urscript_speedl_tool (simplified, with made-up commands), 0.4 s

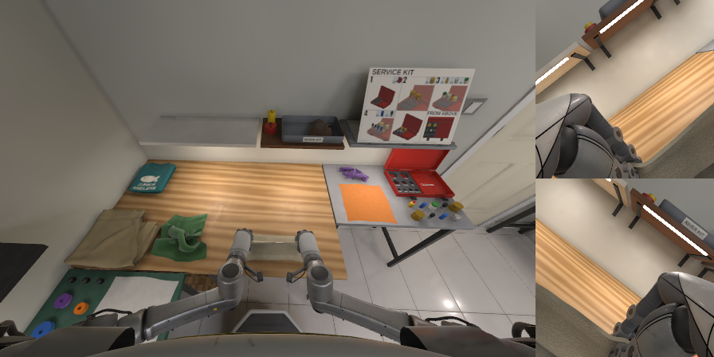R 133 744 309, -1 91 42, -3 -42 91, 0, tips 17 41 135, 26 54 136, 6 54 137, -11 52 132. L -79 741 314, 3 91 42, -8 42 -90, 0, tips 17 -42 135, 26 -53 135, 6 -52 136, -11 -51 132. Base. Head 0 48. Camera 837, 0 75 67, 100 0 0

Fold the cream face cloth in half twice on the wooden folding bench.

right: speedl(in_tool([0.000, -0.034, 0.030, 0.00, 0.00, 0.00]), a=5)
right: rq_move(255)
right: set_thumb([0.000, 0.000, 0.000])
right: set_index([0.000, 0.000, 0.000])
right: set_middle([0.000, 0.000, 0.000])
right: set_ring([0.000, 0.000, 0.000])
left: speedl(in_tool([0.000, 0.032, 0.028, 0.02, 0.00, 0.00]), a=5)
left: rq_move(255)
left: set_thumb([0.000, 0.000, 0.000])
left: set_index([0.000, 0.000, 0.000])
left: set_middle([0.000, 0.000, 0.000])
left: set_ring([0.000, 0.000, 0.000])
set_base([0.000, 0.000, 0.000])
set_head([0.00, 0.00])
